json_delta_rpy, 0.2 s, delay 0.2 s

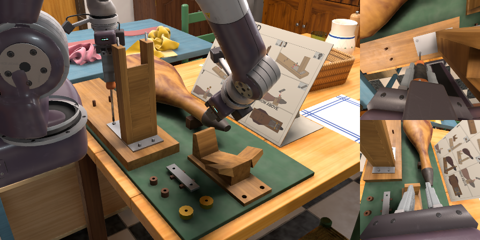R 451 -139 923, 24 70 -67, 94 -1 33, 30. L 306 129 956, 0 0 -100, -42 -91 0, 30. Base. Camera -29 -690 1310, 49 72 -50, 82 -57 -1

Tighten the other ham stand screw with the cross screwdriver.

{"left": {"position": {"x": -0.2, "y": 0.8, "z": -1.8}, "rotation": {"roll": -0.1, "pitch": -0.1, "yaw": 8.2}, "grip": 0.00}}
